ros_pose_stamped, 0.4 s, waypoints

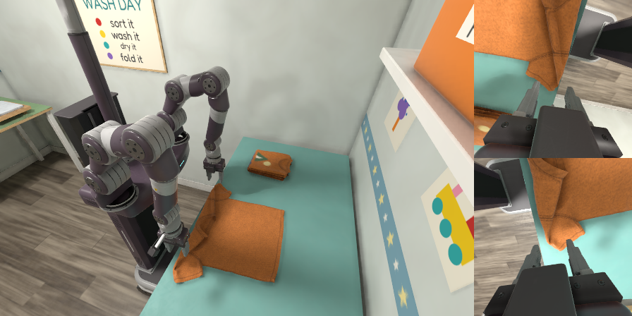R 268 -212 891, 0 0 -100, 100 4 -1, 52. L 254 180 891, -1 1 -100, -100 -5 1, 52. Base. Camera 606 -542 1662, -24 74 -63, 95 31 0
right_pose: {position: {x: 0.2684, y: -0.2118, z: 0.8910}, orientation: {x: -0.691, y: -0.722, z: 0.003, w: 0.000}}
right_gripper: {position: 0.0525}
left_pose: {position: {x: 0.2538, y: 0.1802, z: 0.8907}, orientation: {x: 0.724, y: -0.689, z: -0.006, w: 0.001}}
left_gripper: {position: 0.0518}
base: {forward: 0.0000, left: 0.0000, turn_left: 0.000}

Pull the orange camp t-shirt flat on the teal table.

right_pose: {position: {x: 0.2896, y: -0.1339, z: 0.8583}, orientation: {x: -0.691, y: -0.723, z: 0.002, w: 0.003}}
right_gripper: {position: 0.0455}
left_pose: {position: {x: 0.2754, y: 0.0924, z: 0.8567}, orientation: {x: 0.725, y: -0.689, z: -0.003, w: 0.001}}
left_gripper: {position: 0.0458}
base: {forward: 0.0001, left: 0.0000, turn_left: 0.000}
